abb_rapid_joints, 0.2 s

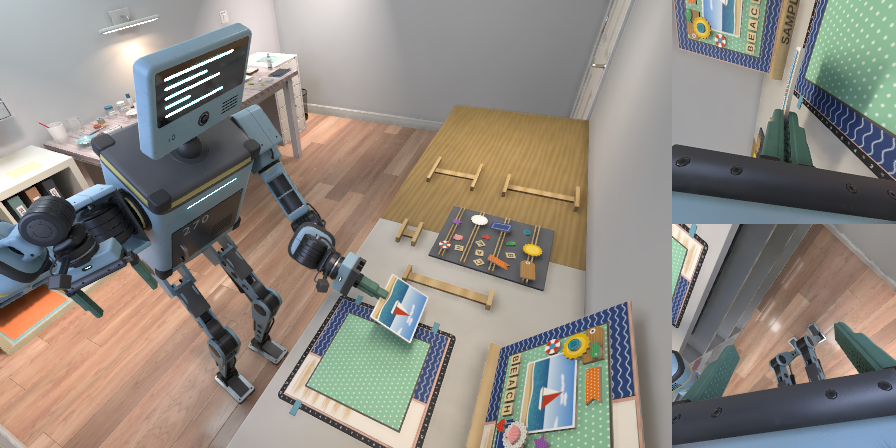R joints 137 89 -64 140 -61 104 -92, 302 -338 246, 21 13 -97, -48 -85 -22, 110. L joints 70 -2 -39 93 -27 -78 -44, 680 61 102, 92 16 -36, -36 -6 -93, 3. Torso joints 362. Base. Camera 985 -454 819, -50 60 -63, 80 60 -7
T_ROB_R: MoveAbsJ [137.5,88.5,-63.5,139.6,-61.0,103.5,-92.2], vmax, fine, tool0;
T_ROB_R: g_MoveTo 110.0;
T_ROB_L: MoveAbsJ [69.5,-1.7,-39.0,93.5,-27.0,-78.0,-43.6], vmax, fine, tool0;
T_ROB_L: g_MoveTo 3.5;
Set_torso [361.6];
Set_base [0.0,0.0,0.0];

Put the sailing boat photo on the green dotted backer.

T_ROB_L: MoveAbsJ [71.5,-7.0,-41.1,86.4,-30.1,-77.0,-40.5], vmax, fine, tool0;
T_ROB_L: g_MoveTo 0.7;
Set_base [0.0,0.2,0.0];
